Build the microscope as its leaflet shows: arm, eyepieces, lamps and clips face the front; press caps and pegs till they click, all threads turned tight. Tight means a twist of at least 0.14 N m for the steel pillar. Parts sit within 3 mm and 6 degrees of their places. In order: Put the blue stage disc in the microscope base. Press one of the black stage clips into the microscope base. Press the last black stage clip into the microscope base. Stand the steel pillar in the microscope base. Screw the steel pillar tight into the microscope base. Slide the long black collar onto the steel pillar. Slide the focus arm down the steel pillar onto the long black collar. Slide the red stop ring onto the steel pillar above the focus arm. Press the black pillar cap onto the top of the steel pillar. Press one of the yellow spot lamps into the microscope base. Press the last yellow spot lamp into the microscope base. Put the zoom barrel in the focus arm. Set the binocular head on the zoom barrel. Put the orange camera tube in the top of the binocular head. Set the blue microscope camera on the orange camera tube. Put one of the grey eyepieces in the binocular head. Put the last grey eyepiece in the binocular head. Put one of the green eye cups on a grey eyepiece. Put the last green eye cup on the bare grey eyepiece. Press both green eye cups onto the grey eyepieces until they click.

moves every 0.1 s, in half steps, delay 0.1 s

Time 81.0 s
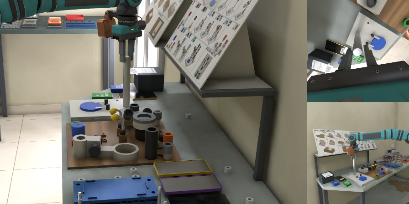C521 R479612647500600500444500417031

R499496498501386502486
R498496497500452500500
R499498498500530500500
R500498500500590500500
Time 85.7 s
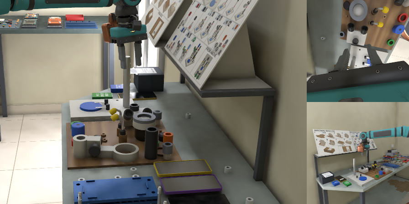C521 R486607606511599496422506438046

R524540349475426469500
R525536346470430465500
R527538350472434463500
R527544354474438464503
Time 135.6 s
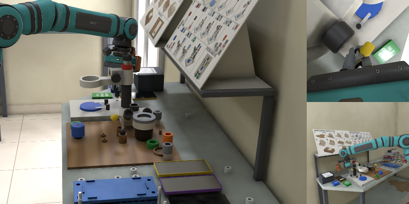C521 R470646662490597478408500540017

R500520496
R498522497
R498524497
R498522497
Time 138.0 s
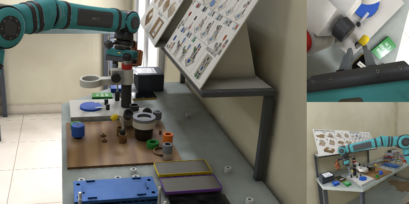C521 R471638664490597477408500540028

R486424500510490501500
R473412484521476503500
R466402465534458504500
R464406445546438508497
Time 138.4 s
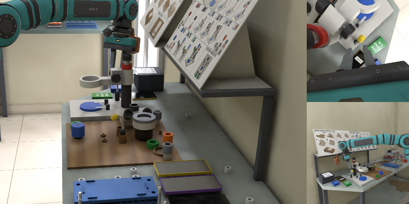C521 R469626664490598483406496533028

R466416425554422510500
R472438404555412512500
R478462388555404512500
R490486373550406508497
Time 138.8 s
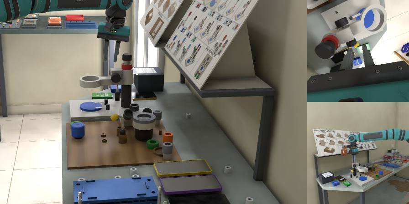C521 R464613652487599507402487488025

R503506365545414504500
R521516358540434496500
R536518356536456489500
R547514355531484485496
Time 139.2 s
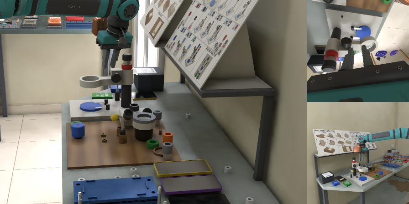C521 R465614630478594524418496443022

R557504356526510485500
R560500357522532490500
R557502356522546498500
R548514360522550505500
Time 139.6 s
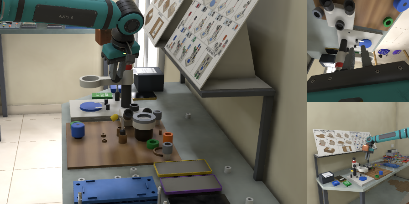C521 R474615607486591540415510448018

R538528366523548514500
R526546374525540517500
R520562383526532519500
R513572394526524519500
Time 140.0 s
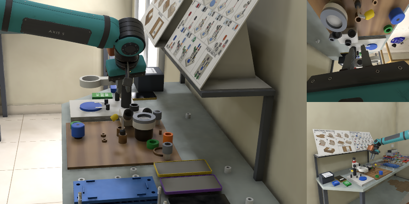C521 R480620586492583555404509472018

R505574409525516517500
R501570428522510512500
R498560449517504508500
R497548473510502505500
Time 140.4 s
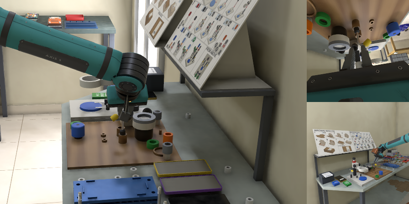C521 R482632571490573567402504482018

R495536496
R495522508
hold
hold
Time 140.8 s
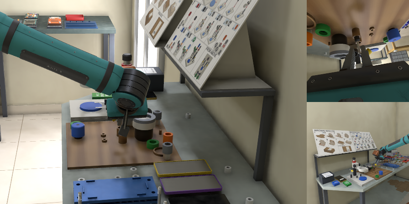C521 R482638570489571570402503482018

hold
hold
R494512516
R491526530502498499500
R492534539
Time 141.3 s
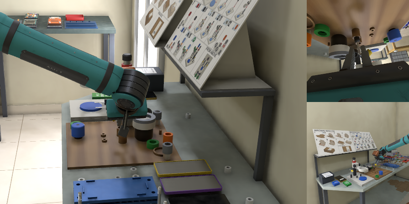C521 R481640571489571570402503482018

R492532536
R495522525
hold
hold
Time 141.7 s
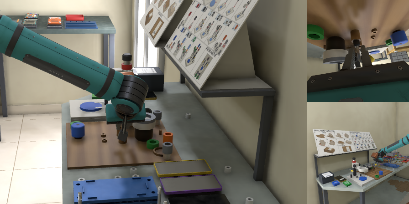C521 R480645576489570570402503482018

R498498501500500500483
hold
hold
R497498499
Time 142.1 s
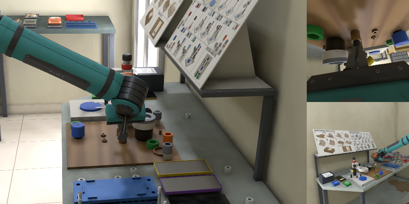C521 R480645577489570570402503482006

hold
hold
R497482499
R497464499
R497448499
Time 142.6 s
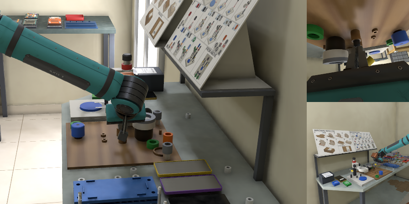C521 R480644577489570570402503482006

R495446503
R490450514501494502500
R483456532502486503500
R475460564506476506500
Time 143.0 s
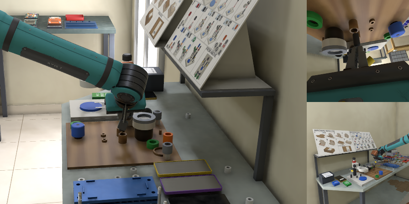C521 R480636578488570570402503480006

R468458594508470509500
R469460622514472510500
R476464637515478509500
R486480645510490505500
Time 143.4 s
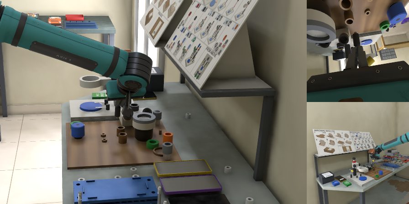C521 R475630593474567570406500466006

R493496647504502500500
R501516642495516496500
R508528630491526494500
R511534605488530493500
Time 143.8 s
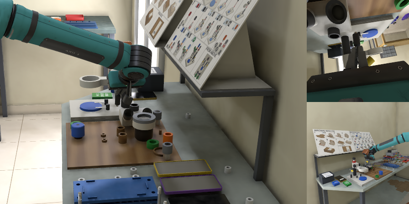C521 R475630616475566571406499467006

R510536579490528495500
R508534550
R505530526496512498500
R502524511
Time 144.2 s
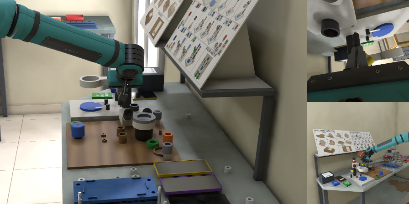C521 R476636629486570570402500480006

R500516500
R499508498
hold
hold
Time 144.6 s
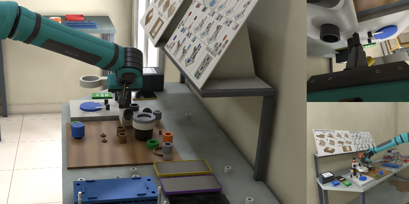C521 R477639630487570570402500482006

hold
R499502498501498497500
R500508500502496496500
R500514500502496496500
R500516500502496496500
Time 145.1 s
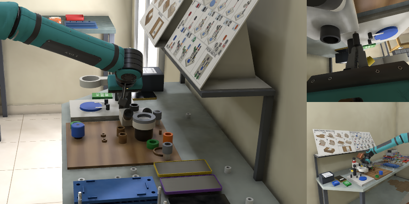C521 R477640630487570570402502480006

R499518498
R499520498
R498522501
R498524504
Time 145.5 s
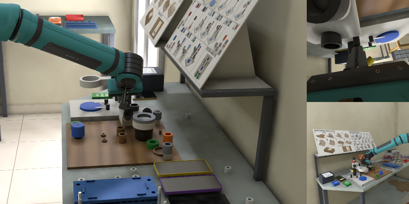C521 R477643630487570570402503479006

R498518504
hold
hold
R496516505
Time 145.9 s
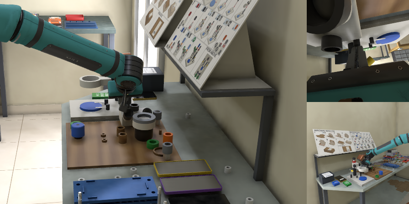C521 R477644630488569571402504479006

hold
hold
R497504502
R497496499
R496494498
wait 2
R496494498498500501511
hold
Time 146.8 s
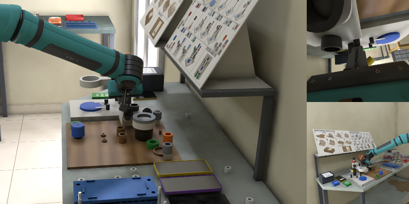C521 R477644630488570571402504479006

hold
hold
R501496497
R502484484
R504468469
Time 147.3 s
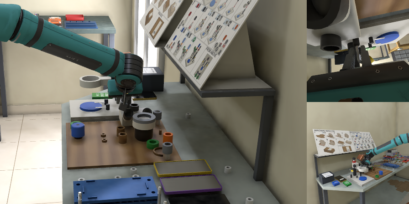C521 R477644629487570570402503479017

R509454447496496498503
R514448426488494496534
R530454402473492491500
R545464378456494488540
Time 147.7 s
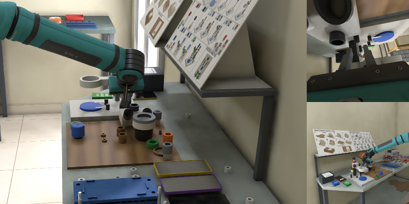C521 R478638623487571569403503478040

R560476364444496486531
R569482356436502486512
R569484363439508490500
R564482378446512494500
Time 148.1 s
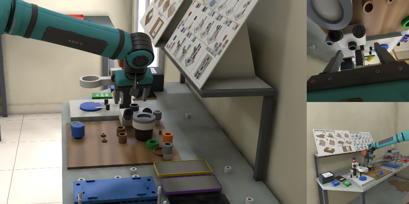C521 R487633602491588547403503474084

R551484405459512495500
R538490430470510498500
R522504460
R510514482
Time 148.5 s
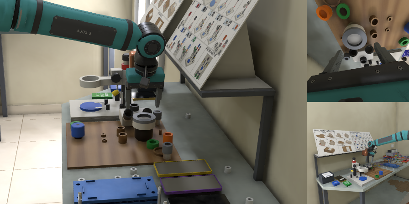C521 R496631585495597524402500480084

R502516496497502499500
hold
hold
hold
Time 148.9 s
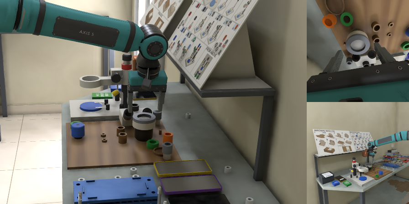C521 R497633583496598521402500481084

hold
R496522505
R494546509499502498500
R493564512
R493562512
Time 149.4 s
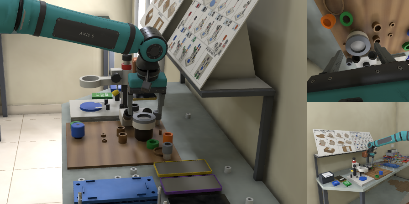C521 R497636584496598521402500482084

R495540508500500500500
R498520504
hold
R498500501500500500478
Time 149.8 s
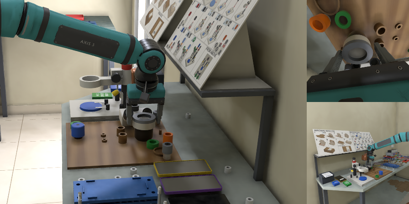C521 R497645585496598521402500482084

hold
R497498499
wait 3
R497478499
R497454502
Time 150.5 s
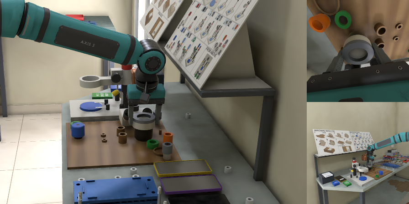C521 R497645585496598521402500482072

R487420509497496499500
R474396519496494500500
R453386535493490500500
R435390554492488498500
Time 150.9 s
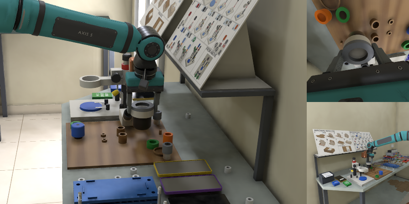C521 R494633587496598519402499480072

R419404574492488498500
R410420589494490499500
R408438604501494497500
R407450614508500497500
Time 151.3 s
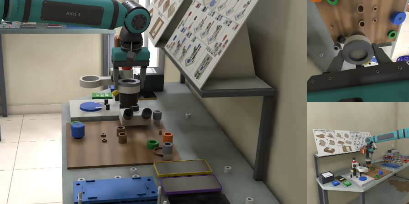C521 R482619599496599514403499474072

R408458619509504496500
R405462618509508499500
R404464617507508500500
R403466615506508501500
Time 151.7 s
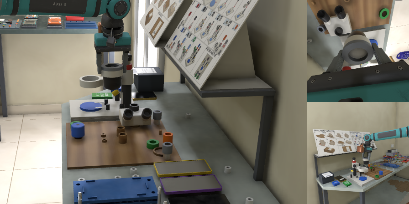C521 R467612618498598518403502476072

R407470607504506500500
R415474597503506501500
R431482578503506501500
R450490559
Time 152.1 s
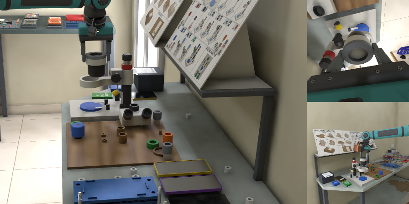C521 R452608635498598519402502480072

R470502534
R486510516
R493512504
R497510499
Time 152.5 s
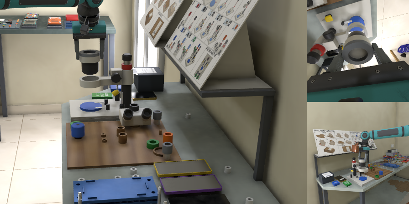C521 R447609641498598520402502481072

R499504498
hold
hold
hold
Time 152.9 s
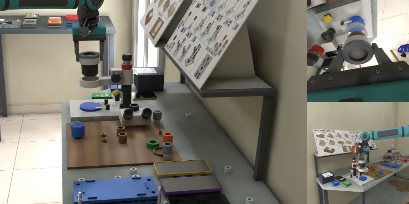C521 R447611642498598520402502481072

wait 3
R500494496
hold
hold
R500504496501500502500
R500512496
R501518497
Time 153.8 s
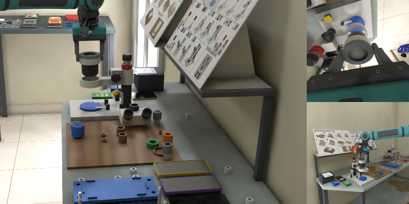C521 R447611641498598520402502481072

R499522498
R499538498
R499554498
R501558497
